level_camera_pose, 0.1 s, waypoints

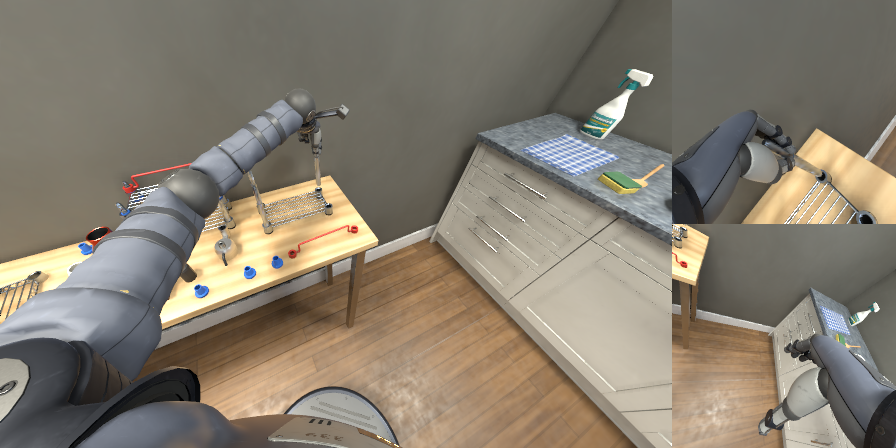R 503 255 86, 0 100 0, 10 0 100, 96, tips 15 -12 123, 21 106 124, 4 106 125, -13 107 122, -28 104 102. L -65 386 677, 4 100 8, 3 8 -100, 2, tips 15 -38 124, 24 -54 126, 6 -57 125, -10 -43 56, -22 -42 51. Camera 576, 0 74 68, 100 0 0
R626564272500600500510500600096t500500500i500500500m500500500r500500500l500500500 L484596419504600508503508400002t500500500i500500500m500500500r500500500l500500500

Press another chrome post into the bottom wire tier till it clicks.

L484596419503600508504508400000t501487495i498506498m500508496l501501501
